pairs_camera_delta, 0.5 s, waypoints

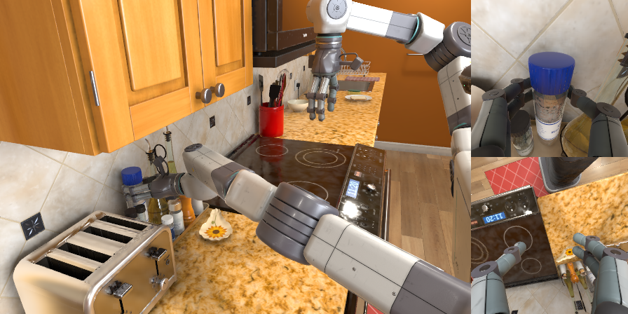R 224 -119 842, 4 92 38, -58 33 -75, 74, tips 0 -46 146, 12 45 147, -12 45 147. L -289 85 949, -90 8 43, 38 -36 85, 42, tips 0 31 144, 12 -28 146, -12 -28 146. Camera 610, -4 -93 -38

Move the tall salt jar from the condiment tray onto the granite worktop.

R: position x=+1 y=+0 z=-1 grip=+1 thumb thumb_x=+0 thumb_y=+0 thumb_z=+0 index index_x=+0 index_y=+0 index_z=+0 middle middle_x=+0 middle_y=+0 middle_z=+0 | L: position x=+56 y=-63 z=-47 rotation rx=+1.4 ry=-1.2 rz=+2.9 grip=-15 thumb thumb_x=+0 thumb_y=-40 thumb_z=-19 index index_x=+0 index_y=+33 index_z=-13 middle middle_x=+0 middle_y=+33 middle_z=-12
